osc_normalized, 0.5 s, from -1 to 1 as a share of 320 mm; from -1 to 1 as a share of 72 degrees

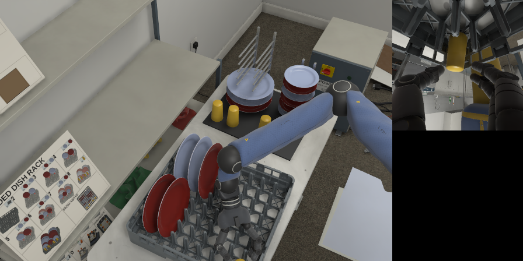R 526 38 878, -61 31 -73, -46 -89 1, 59, tips 0 -41 177, 15 40 178, -15 41 178. Base. Camera 168 545 2219, 50 -43 -75, -67 -74 -1

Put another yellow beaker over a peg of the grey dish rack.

[0.220, -0.337, 0.082, -0.066, -0.060, -0.108, -0.05, 0.000, -0.010, 0.000, 0.000, 0.010, 0.000, 0.000, 0.008, 0.000, 0.000, 0.000, 0.000]
